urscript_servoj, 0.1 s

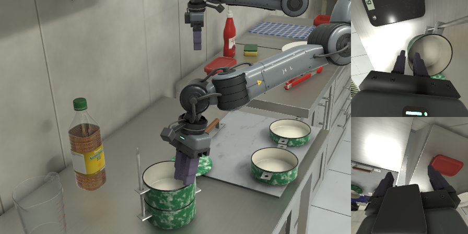R joints 18 -5 9 87 -28 -106 20, 523 -233 245, 0 0 -100, 0 -100 0, 94. L joints 24 23 14 54 -31 -69 -129, 555 526 154, 16 13 -98, 66 -75 1, 24. Torso joints 711. Base. Camera 509 1449 797, 6 -89 -46, -100 -5 -4
servoj([0.3133, -0.0906, 0.1529, 1.5242, -0.4894, -1.8548, 0.3543]) # right
rq_move(0) # right
servoj([0.4232, 0.4032, 0.2374, 0.9393, -0.5450, -1.2048, -2.2567]) # left
rq_move(189) # left
set_torso([0.711])
set_base([0.000, 0.000, 0.0000])

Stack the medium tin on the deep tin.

servoj([0.3116, -0.0904, 0.1533, 1.5264, -0.4900, -1.8557, 0.3539]) # right
servoj([0.3542, 0.3548, 0.3434, 1.1357, -0.6470, -1.3487, -2.1867]) # left
set_base([0.000, 0.000, -0.0002])
